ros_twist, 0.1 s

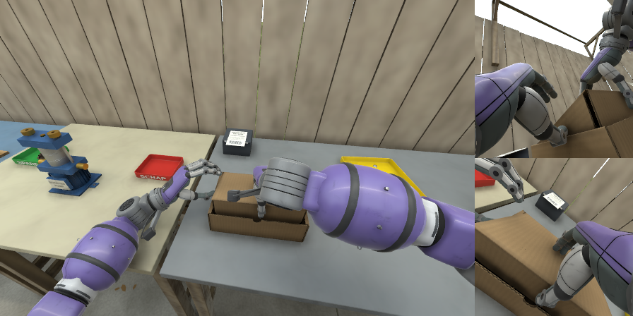R 530 4 888, 12 2 -99, 98 14 13, 80, tips 15 1 124, 21 95 125, 3 97 124, -13 89 122. L 553 132 901, 41 -87 -28, -28 17 -94, 53, tips 15 -14 122, 21 -82 126, 4 -82 125, -12 -83 122. Base. Head 8 37. Camera 184 12 1282, 79 12 -61, 15 -99 0

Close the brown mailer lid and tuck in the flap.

right_twist: {linear: {x: 0.000, y: 0.000, z: 0.000}, angular: {x: 0.00, y: 0.00, z: 0.00}}
right_gripper: {position: 0.063}
right_thumb: {thumb_x: 0.001, thumb_y: 0.012, thumb_z: -0.001}
right_index: {index_x: 0.000, index_y: 0.000, index_z: 0.000}
right_middle: {middle_x: 0.000, middle_y: 0.000, middle_z: 0.000}
right_ring: {ring_x: 0.000, ring_y: 0.000, ring_z: 0.000}
left_twist: {linear: {x: 0.000, y: 0.000, z: 0.000}, angular: {x: 0.00, y: 0.00, z: 0.00}}
left_gripper: {position: 0.065}
left_thumb: {thumb_x: 0.000, thumb_y: 0.009, thumb_z: -0.002}
left_index: {index_x: 0.000, index_y: 0.000, index_z: 0.000}
left_middle: {middle_x: 0.000, middle_y: 0.000, middle_z: 0.000}
left_ring: {ring_x: 0.000, ring_y: 0.000, ring_z: 0.000}
cmd_vel: {linear: {x: 0.000, y: 0.000}, angular: {z: 0.00}}
head: {pan: 0.00, tilt: 0.00}
